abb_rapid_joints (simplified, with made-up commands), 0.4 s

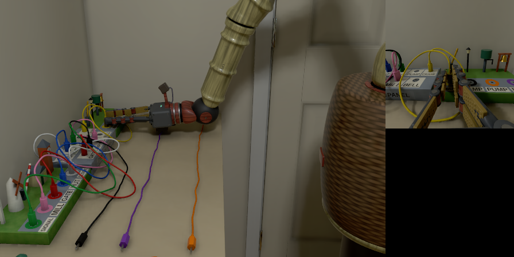R joints 17 36 81 41 148 66 11, 791 -96 49, 98 21 -8, 21 -98 1, 11. Torso joints 245. Base. Camera 342 902 433, 19 -91 -36, -98 -20 -1
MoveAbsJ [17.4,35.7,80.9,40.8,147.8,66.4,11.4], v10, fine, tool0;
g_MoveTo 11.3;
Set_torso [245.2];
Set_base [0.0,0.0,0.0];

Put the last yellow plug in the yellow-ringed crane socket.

MoveAbsJ [17.4,35.7,80.8,40.7,147.8,66.4,11.4], v20, fine, tool0;
g_MoveTo 21.5;
Set_base [0.2,0.0,0.0];
